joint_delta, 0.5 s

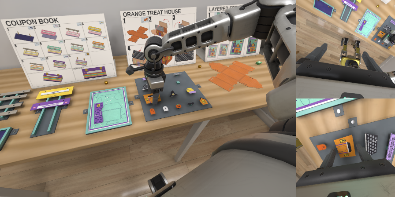R joints 106 48 -121 109 -86 69 -19, 418 -216 29, 0 0 -100, 97 -23 0, 66. L joints 163 24 -131 75 150 -109 37, 363 178 454, 0 0 -100, 0 -100 0, 110. Torso joints 359. Base. Head -27 48. Camera 110 -36 407, 59 -30 -75, -46 -89 0

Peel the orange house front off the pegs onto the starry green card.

R492503499500492491495460 B500500500
